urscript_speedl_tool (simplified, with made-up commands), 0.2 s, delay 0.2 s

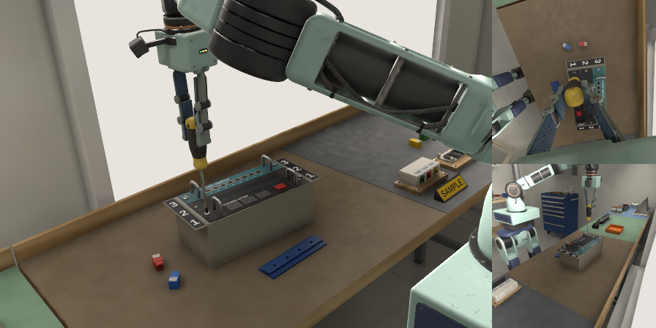R -114 349 863, 0 100 0, -67 0 74, 31. Base. Camera 639, -3 44 90, 100 6 0

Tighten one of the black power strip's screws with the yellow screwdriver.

speedl(in_tool([-0.005, 0.011, -0.012, 0.01, 0.00, 1.58]), a=5)
rq_move(255)
set_base([0.000, 0.000, 0.00])
